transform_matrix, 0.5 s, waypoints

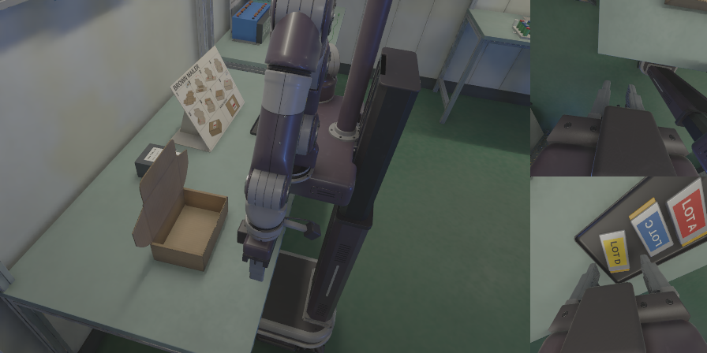R 240 -422 863, 0 0 -100, -41 -91 0, 75. L 54 453 1067, 0 2 -100, -1 -100 -2, 30. Base. Camera -24 838 1679, 15 -72 -68, -96 -27 6
right matrix: 0.911 -0.413 0.001 0.240 -0.413 -0.911 0.004 -0.422 -0.001 -0.004 -1.000 0.863; gripper: 0.075
left matrix: 1.000 -0.009 0.000 0.054 -0.009 -1.000 0.020 0.453 0.000 -0.020 -1.000 1.067; gripper: 0.030
base: 0.000 0.000 0.000

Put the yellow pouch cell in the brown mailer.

right matrix: 0.906 -0.424 -0.001 0.236 -0.424 -0.906 0.006 -0.414 -0.004 -0.005 -1.000 0.803; gripper: 0.069
left matrix: 1.000 -0.009 0.001 0.054 -0.009 -1.000 0.021 0.453 0.000 -0.021 -1.000 1.067
